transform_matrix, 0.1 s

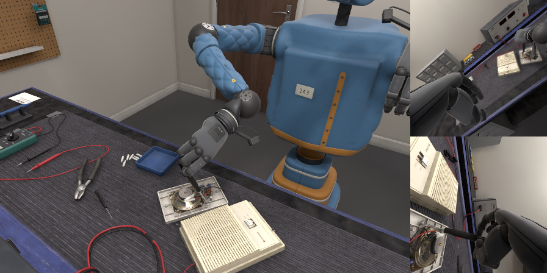R 711 -169 123, 43 -62 -66, 90 34 26, 0, tips 17 38 107, 25 60 109, 6 45 63, -14 43 56. L 438 201 280, 0 0 -100, -100 0 0, 22, tips 17 -27 124, 25 -66 125, 6 -66 125, -14 -67 121. Camera 1105 159 548, -69 -46 -55, -55 83 0
right matrix: -0.063 0.903 0.426 0.711 0.710 0.340 -0.616 -0.169 -0.701 0.264 -0.662 0.123; gripper: 0.000; thumb: 0.017 0.038 0.107; index: 0.025 0.060 0.109; middle: 0.006 0.045 0.063; ring: -0.014 0.043 0.056
left matrix: 0.003 -1.000 0.002 0.438 -1.000 -0.003 -0.003 0.201 0.003 -0.002 -1.000 0.280; gripper: 0.022; thumb: 0.017 -0.027 0.124; index: 0.025 -0.066 0.125; middle: 0.006 -0.066 0.125; ring: -0.014 -0.067 0.121

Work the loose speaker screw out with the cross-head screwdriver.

right matrix: -0.062 0.903 0.426 0.711 0.710 0.340 -0.616 -0.168 -0.701 0.264 -0.662 0.123; thumb: 0.018 0.043 0.105; index: 0.025 0.054 0.105
left matrix: 0.004 -1.000 0.002 0.438 -1.000 -0.004 -0.003 0.201 0.003 -0.002 -1.000 0.280; ring: -0.015 -0.067 0.121
